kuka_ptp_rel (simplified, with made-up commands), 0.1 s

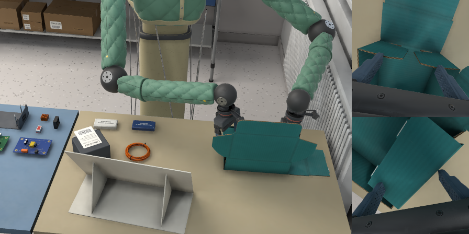R joints 44 5 -60 86 44 -95 20, 725 204 944, 2 17 -99, 68 -72 -11, 101. L joints 43 54 -53 93 64 -87 -67, 773 435 947, 1 0 -100, 99 -15 1, 98. Torso joints 886. Base. Camera 2065 -174 2147, -77 9 -63, 9 100 4

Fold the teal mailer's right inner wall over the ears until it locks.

R: PTP_REL {A1 -0.10, A2 0.18, A3 0.34, A4 0.10, A5 0.46, A6 0.78, A7 -0.96}
R: GRIP(100.6)
L: PTP_REL {A1 -0.09, A2 -0.05, A3 -0.01, A4 -0.07, A5 -0.05, A6 0.14, A7 -0.02}
L: GRIP(98.5)
